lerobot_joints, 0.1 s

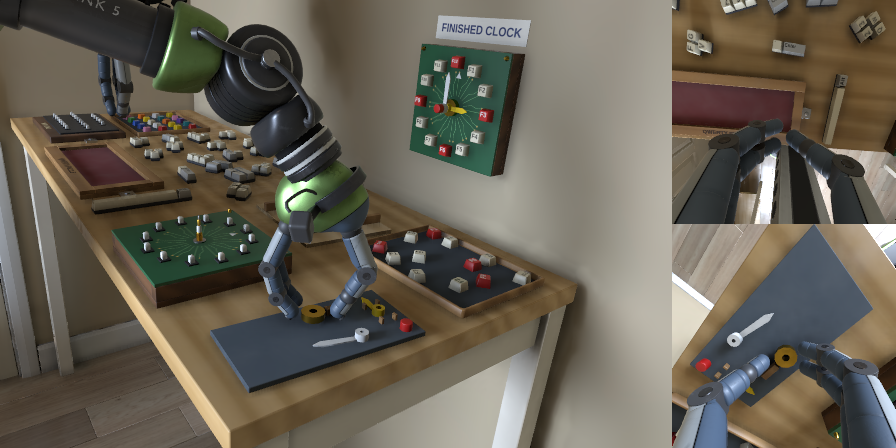R joints 0 11 60 -28 -38 -135, 562 -253 847, 0 1 -100, -89 47 0, 31, tips 0 -24 146, 12 23 147, -12 24 147. L joints 21 -13 106 40 -96 87, 378 261 962, 0 0 -100, 26 -97 0, 3, tips 0 11 145, 12 -10 147, -12 -10 147. Torso joints 838. Base. Camera 395 -709 1129, 35 86 -37, 93 -35 6
{"right_j1.pos": 0.0, "right_j2.pos": 10.7, "right_j3.pos": 60.4, "right_j4.pos": -28.5, "right_j5.pos": -38.1, "right_j6.pos": -134.8, "right_grip.pos": 25, "right_thumb_x.pos": 0.0, "right_thumb_y.pos": -24.5, "right_thumb_z.pos": 145.7, "right_index_x.pos": 11.5, "right_index_y.pos": 23.5, "right_index_z.pos": 146.7, "right_middle_x.pos": -11.5, "right_middle_y.pos": 23.7, "right_middle_z.pos": 146.9, "left_j1.pos": 21.3, "left_j2.pos": -12.6, "left_j3.pos": 105.7, "left_j4.pos": 40.0, "left_j5.pos": -96.4, "left_j6.pos": 87.1, "left_grip.pos": 3, "left_thumb_x.pos": 0.0, "left_thumb_y.pos": 10.9, "left_thumb_z.pos": 145.2, "left_index_x.pos": 11.5, "left_index_y.pos": -9.7, "left_index_z.pos": 146.7, "left_middle_x.pos": -11.5, "left_middle_y.pos": -9.7, "left_middle_z.pos": 146.7, "t1.pos": 837.5, "forward.pos": 0.0, "left.pos": 0.0, "turn_left.pos": 0.0}

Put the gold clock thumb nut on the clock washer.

{"right_j1.pos": 0.0, "right_j2.pos": 10.8, "right_j3.pos": 59.4, "right_j4.pos": -29.3, "right_j5.pos": -37.0, "right_j6.pos": -133.8, "right_grip.pos": 25, "right_thumb_x.pos": 0.0, "right_thumb_y.pos": -24.8, "right_thumb_z.pos": 145.8, "right_index_x.pos": 11.5, "right_index_y.pos": 22.5, "right_index_z.pos": 146.0, "right_middle_x.pos": -11.5, "right_middle_y.pos": 23.6, "right_middle_z.pos": 146.9, "left_j1.pos": 21.3, "left_j2.pos": -12.7, "left_j3.pos": 105.8, "left_j4.pos": 40.1, "left_j5.pos": -96.4, "left_j6.pos": 87.1, "left_grip.pos": 3, "left_thumb_x.pos": 0.0, "left_thumb_y.pos": 11.1, "left_thumb_z.pos": 145.3, "left_index_x.pos": 11.5, "left_index_y.pos": -10.0, "left_index_z.pos": 146.9, "left_middle_x.pos": -11.5, "left_middle_y.pos": -10.0, "left_middle_z.pos": 146.9, "t1.pos": 837.5, "forward.pos": 0.0, "left.pos": 0.1, "turn_left.pos": 0.0}
